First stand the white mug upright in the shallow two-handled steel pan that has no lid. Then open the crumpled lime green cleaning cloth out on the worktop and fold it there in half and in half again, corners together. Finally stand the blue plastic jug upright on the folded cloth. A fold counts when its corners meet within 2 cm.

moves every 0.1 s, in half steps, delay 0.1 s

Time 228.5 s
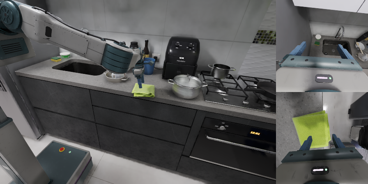C532 R513613451518598496479500402070e485539367 L264465527522558579596500473110e197447412

R458512493502458522500
R458512493502456522493
R456512494500454523500
R456512494498454523493
R457512491498454523500
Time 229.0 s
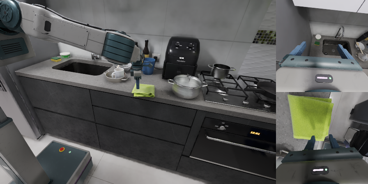C532 R506615450504600500508500400042e487531366 L264465527522558579596500473110e197447412

R456512490495454522494
R456512490495454522500
R456512490492456521497
R463510490493462519500
R471508492493470516500
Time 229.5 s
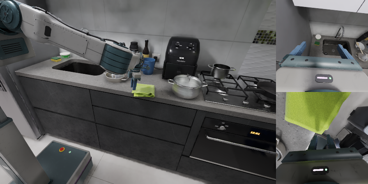C532 R497618448490599495538500408032e484539365 L264465527522558579596500473110e197447412

R480504494496480509500
hold
hold
hold
hold
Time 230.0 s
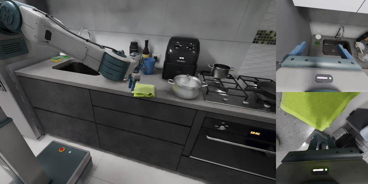C532 R494620447485599492548500412032e482546366 L264465527522558579596500473110e197447412

R508516502500500500503
R515534505
R515548505
R509546504
R503532501
hold
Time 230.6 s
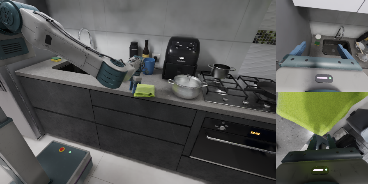C532 R497626448485598492548500412035e479556368 L264465527522558579596500473110e197447412

hold
R499498498500500500497
R499498498500500500508
R499498498500500500490
hold
